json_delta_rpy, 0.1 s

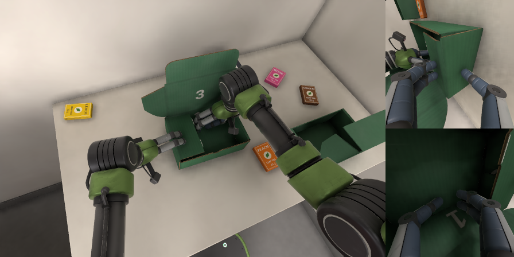R 545 -82 29, 8 51 -86, -7 86 51, 25, tips 0 -22 145, 12 21 147, -12 21 146. L 494 34 67, 31 -79 -53, 10 58 -81, 45, tips 0 31 146, 12 -32 147, -12 -30 146. Base. Camera 245 84 636, 44 -19 -88, -28 -96 6

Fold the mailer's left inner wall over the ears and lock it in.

{"right": {"grip": 0.41}, "left": {"grip": 0.33}}
